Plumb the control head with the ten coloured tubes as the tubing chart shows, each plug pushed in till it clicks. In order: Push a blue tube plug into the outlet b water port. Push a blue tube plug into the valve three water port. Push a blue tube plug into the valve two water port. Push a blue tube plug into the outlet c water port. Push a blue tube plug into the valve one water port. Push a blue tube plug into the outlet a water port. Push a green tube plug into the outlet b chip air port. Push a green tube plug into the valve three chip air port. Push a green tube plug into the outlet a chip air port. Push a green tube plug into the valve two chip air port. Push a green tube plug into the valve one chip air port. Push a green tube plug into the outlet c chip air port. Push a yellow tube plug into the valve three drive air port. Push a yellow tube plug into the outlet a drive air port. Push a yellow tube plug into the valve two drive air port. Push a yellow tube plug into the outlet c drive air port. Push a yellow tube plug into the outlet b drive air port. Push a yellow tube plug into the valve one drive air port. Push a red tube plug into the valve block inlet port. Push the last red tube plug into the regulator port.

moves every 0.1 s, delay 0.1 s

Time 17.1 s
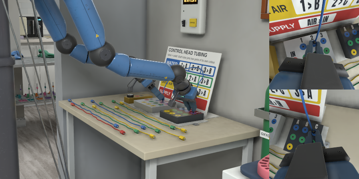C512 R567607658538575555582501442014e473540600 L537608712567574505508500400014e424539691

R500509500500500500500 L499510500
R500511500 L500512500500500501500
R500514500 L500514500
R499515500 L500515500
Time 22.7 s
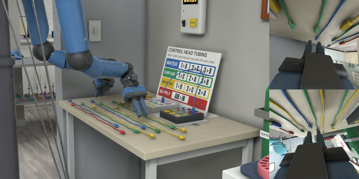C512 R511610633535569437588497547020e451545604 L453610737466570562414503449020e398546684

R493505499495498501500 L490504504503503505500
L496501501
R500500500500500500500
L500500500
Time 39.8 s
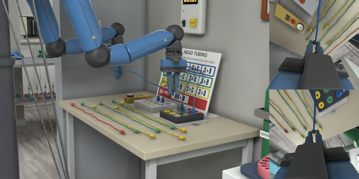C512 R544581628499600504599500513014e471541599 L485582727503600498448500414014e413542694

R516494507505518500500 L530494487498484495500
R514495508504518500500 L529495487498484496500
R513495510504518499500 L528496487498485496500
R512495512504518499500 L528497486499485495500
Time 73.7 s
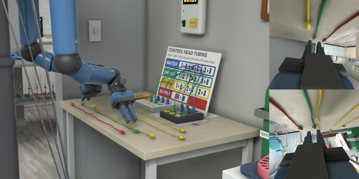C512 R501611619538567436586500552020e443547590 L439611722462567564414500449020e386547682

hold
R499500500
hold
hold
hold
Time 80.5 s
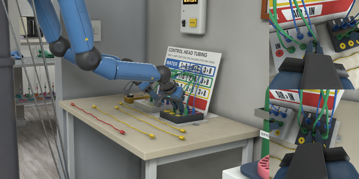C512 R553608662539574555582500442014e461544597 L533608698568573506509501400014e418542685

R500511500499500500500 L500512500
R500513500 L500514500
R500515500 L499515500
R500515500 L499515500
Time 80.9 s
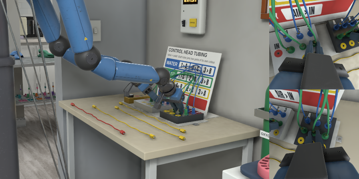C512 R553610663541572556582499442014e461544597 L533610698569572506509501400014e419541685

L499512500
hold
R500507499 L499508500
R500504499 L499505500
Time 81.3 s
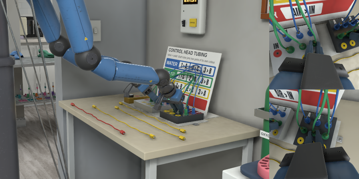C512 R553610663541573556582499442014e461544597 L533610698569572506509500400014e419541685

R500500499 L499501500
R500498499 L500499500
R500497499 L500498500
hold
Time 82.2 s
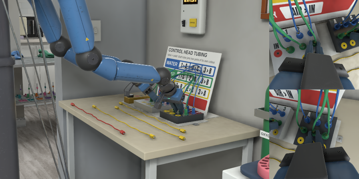C512 R553610662539574555582499442014e461544597 L533610698567574506508500400014e419541685

hold
hold
R500501500
hold
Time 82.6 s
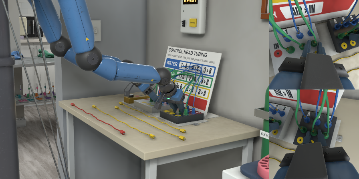C512 R553610662539574554582499442026e461544597 L533610698567574506508500400026e419541685

hold
L500501500
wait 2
R494497493 L490498499
R489494485499500500494 L481494499501500501494
R489492484495497500500 L479491500503503504500
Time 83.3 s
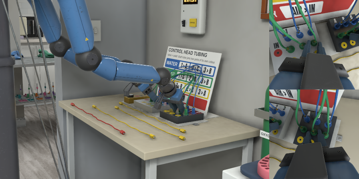C512 R552609660539575554582499442026e457545595 L530610698566575506508500400026e414543685

R491492487490494500500 L481491501506507509500
R494494488487492500500 L484493503507509512500
R497496489485491500500 L486496505508509514500
R498496489484491500500 L487497507509509514500
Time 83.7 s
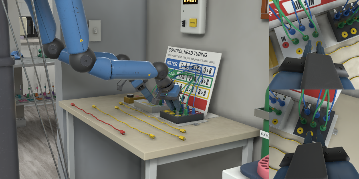C512 R548606654534582545587491451020e457545595 L522606698556583506497510400020e412544685

R497496489484491500500 L487496507508509514500
R497497488484490500500 L486496508508509514500
R497497488483490500500 L486497508509509513500
R498497488483491500500 L486498509509509513500
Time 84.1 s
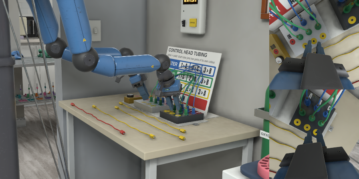C512 R547605649529591528593480468020e459545597 L516605702539592511480520404020e415543685

R499497487484491500500 L487498509508509514500
R499499487484491500500 L488498510508509514500
R499500488484491500500 L488499510508509514500
R499499487484491500500 L487500510508509514500
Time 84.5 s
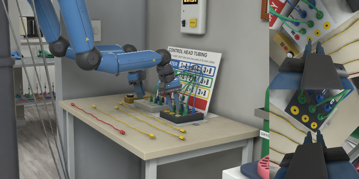C512 R547604643527596509596474487020e461544599 L510604706521596519462526411020e419541685

R499499487484491500500 L487500510509509514500
R500500487484491500500 L487500510509509514500
R500500487484491500500 L488500510508509513500
R500501487484491500500 L488501511508509514500
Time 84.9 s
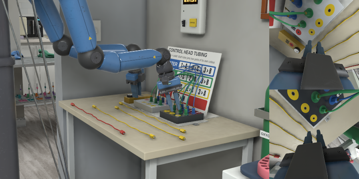C512 R547604637527596489596474507020e463543602 L504604710504596529445527421020e423540685

R501502487484491500500 L489501511509509514500
R501502488484491500500 L489501511509509513500
R501502488484491500500 L488502511508509513500
R501503487484491499500 L489503511508509514500
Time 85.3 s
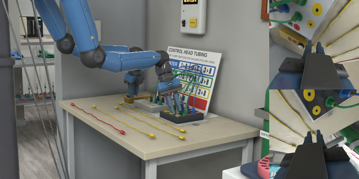C512 R547605632530591470594478527020e464542604 L499605715490590542429523433020e427538685

R500504488484491499500 L488503511508509514500
R500505488484491500500 L489504511508509513500
R501505489484490500500 L489505510509509513500
R501506489484490500500 L489506510509510514500
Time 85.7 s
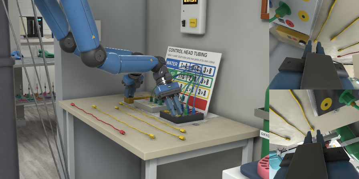C512 R547607626536581453588486545020e464542606 L494607720479581554417514447020e431536684

R501507490484491500500 L490506510508509513500
R501508491487492500500 L491507510507508511500
R501508492490494500500 L492508508506507510500
R501505495494497500500 L495504504503504506500
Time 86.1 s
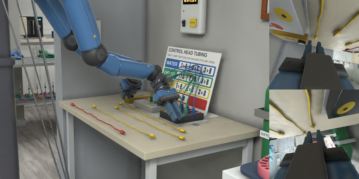C512 R548610622543570442582498558020e465541608 L490610725472569567409503459020e435533683

L498501501501501502500
hold
R499500500500500500500 L500500500
hold
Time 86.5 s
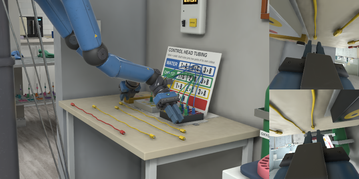C512 R548611621544567440581500559020e466541609 L489611725471567569408500461020e436533683

hold
hold
R504508492500497500500 L495508509
R507516485500495499500 L491516517
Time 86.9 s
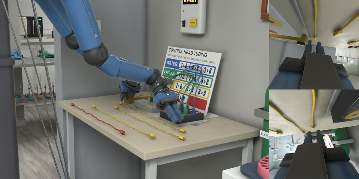C512 R549612620545567441579500561020e466541608 L488612727471567569408500461020e436533684

R507516485500496499500 L491516516
R507511490500497500500 L494512512
R504506495 L496507507
L499502502500501500500
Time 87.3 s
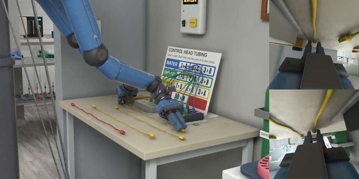C512 R552618615548567443577500564020e467541607 L485618733471567569408500461020e438532686

hold
R499500500500500500480 L500500499500500500480
hold
hold
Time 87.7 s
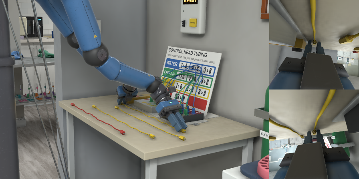C512 R551618615548567443577500564018e466541607 L485618732471567569408500462018e438532686

hold
hold
hold
R500490500503500502500 L500490501497500498500
R500480500505501504500 L500480501494500497500
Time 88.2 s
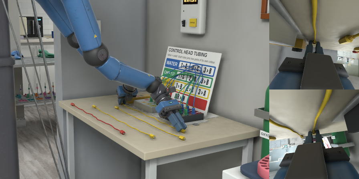C512 R551618615547567443577500564014e465542605 L486617732472567568408500462014e435534686

R500475501507501506500 L498476500491499496500
R499472503510502509500 L499472500488498495500
R499469504513503510500 L501470500485497494500
R500471505514504511500 L503471500484496493500
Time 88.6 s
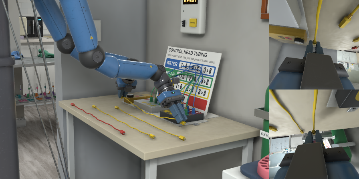C512 R551606616538579453578500562014e463543601 L486606732476579556408501460014e423540688

R500475506514505511500 L503475500484495493500
R501477506514506511500 L502478500484494493500
R500480506514507510500 L502480500484493492500
R499481507514509509500 L503481499485493492500
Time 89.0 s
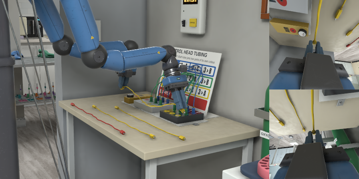C512 R551595619521593469583500556014e468542601 L487595732483593533412500453014e420540691

R498482507514510508500 L503482499487491492500
R499483507513511507500 L503484498488489492500
R498485507512512507500 L504486497488489492500
R499486509512513505500 L504487497490487492500
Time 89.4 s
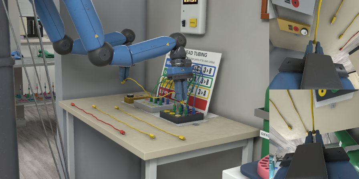C512 R550587622506599487591500542014e474540600 L488588731492599512420500440014e420540695

R498488509510515504500 L504488497492485493500
R497490509508516503500 L504490496494484494500
R497491509507517501500 L504491495495484495500
R497492509506518501500 L504493494496484495500
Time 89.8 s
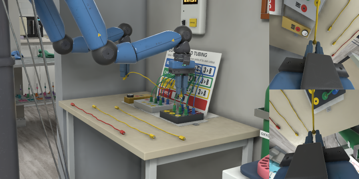C512 R550582626500600501598500520014e475540600 L490583730501600500436501423014e419540697

R497493510506518501500 L505494494497483496500
R497494511505518500500 L506495493498483496500
R497496511504517500500 L507495492498483496500
R496496512504517499500 L507496491498483496500
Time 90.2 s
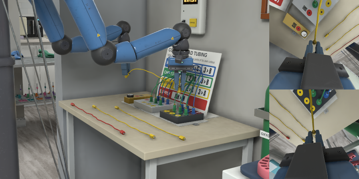C512 R548580631501600509600500492014e474540600 L493580727508600497458501409014e418541696

R495496513505518499500 L508497491498483496500
R495497514505518499500 L509497490499483495500
R495498516506517498500 L510498488499483493500
R494499519509515496500 L512499486498485490500
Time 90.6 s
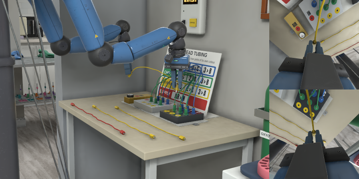C512 R547578637506599515594500466014e470541600 L497579723516599498483501401014e416542693

R494501520511513495500 L514500485499487488500
R494502521513511493500 L514502484500489486500
R494505522514509492500 L515505484500492484500
R495509521515506491500 L516509486500494482500
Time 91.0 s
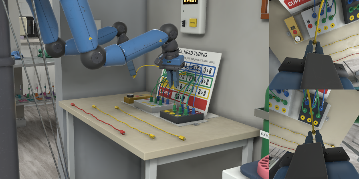C512 R544579646518594530586500448014e461544597 L503580716535594501502501400014e408544689

R496516520515504490500 L516516487501496481500
R499527519515503490500 L516527490501498481500
R501535516514502490500 L515535493501499483500
R503540511510501492500 L512540497501499488500
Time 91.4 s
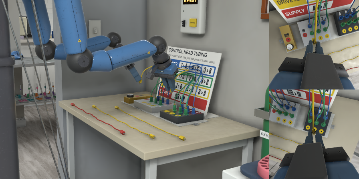C512 R543588655533581548582500443014e450546592 L510589711559581504508500400014e399546685

R504540506506500495500 L507540500501500492500
R503533502503500497500 L504533501
R502523500 L501523502
R500511499 L500510501
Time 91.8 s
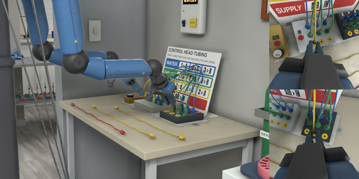C512 R544604657539574554582500442014e450546592 L513604711566575505508500400014e399546685

R499503499500499500500 L499503500500500499500
hold
R500500500
hold
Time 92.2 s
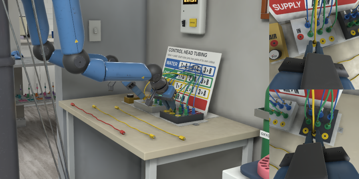C512 R544605657538574555582500443014e450546592 L513606711567574505508500400014e399546685

hold
R501502500 L500502501501500501500
R501503500500501499500 L500503501
R501504499 L500504500501500500500
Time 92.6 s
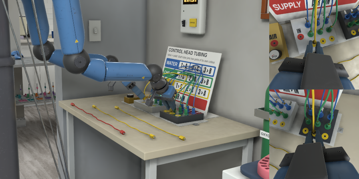C512 R544606657539574555582500443014e451546592 L513607711566575506508501400014e400546685

R500506499 L500506500
R500507500 L500508500
R500509500 L500510500
R500512500 L499512500
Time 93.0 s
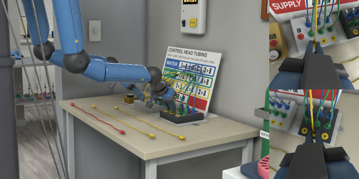C512 R544608657540573555581499442014e451546592 L513608711567573507508501400014e400546685

R500513500 L499514500
R500514500 L499515500
R500513500 L500513500
hold
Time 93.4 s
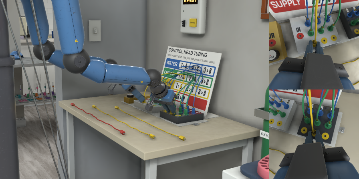C512 R544609657541572556582499442014e451546593 L513610711569572507508501400014e400546685

hold
R500508500 L499508501
R500504499 L499505501
R500500499 L500501501
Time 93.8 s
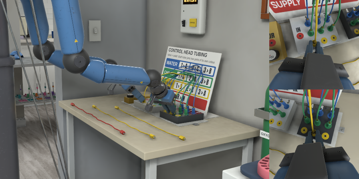C512 R544610657540573556581499442014e451546592 L513610711568573506508501400014e400546685

R500498500 L500499501
R500497500 L500498501
hold
hold
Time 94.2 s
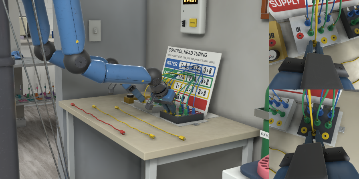C512 R544609657539574554582499442014e451546593 L513610711566575506508501400014e400546685

R501499499 L500500501
R500501499500500500512 L500501501500500500512
hold
R500502500
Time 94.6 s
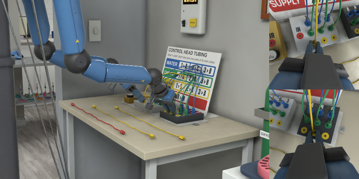C512 R544609657539574554582500442014e451546593 L513610711566575506508501400014e401546685

hold
R500500500
R500500500 L500501500
hold
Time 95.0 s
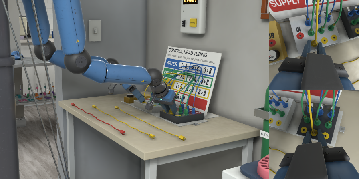C512 R545610657539575554582499442026e451546593 L513610711566575506508501400026e401546685

hold
hold
hold
R494496492 L490497499
R489493484499499500494 L481494498501500500495
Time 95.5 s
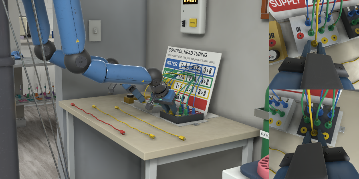C512 R544609656539575554582499442026e450546592 L512610711566575506508501400026e399546685

R488492482495497500500 L482493498502502503500
R490492483490494500500 L487494498504504507500
R493494483486492501500 L491495499506506511500
R497495484484492501500 L492496499507508514500
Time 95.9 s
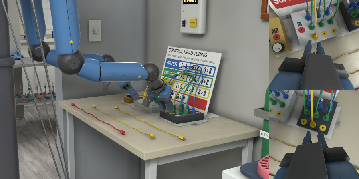C512 R539606648535581547586492450020e446547590 L505607710559580507502507400020e395547684

R499496483484492501500 L493496499507508515500
R499497483484492501500 L492497498507508514500
R499497482484492501500 L491497498507509514500
R498497482484492501500 L491496498507509515500
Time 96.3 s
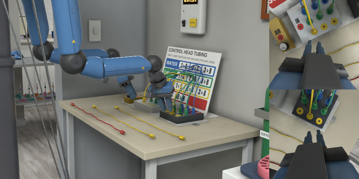C512 R539604640529591529592483464020e448547591 L502606710541591510486517402020e400546685

R499498482484492501500 L491496498508508515500
R500498483484491501500 L491497498508508514500
R501499483484491501500 L492498497507509514500
R501499483484492501500 L492499497507509515500
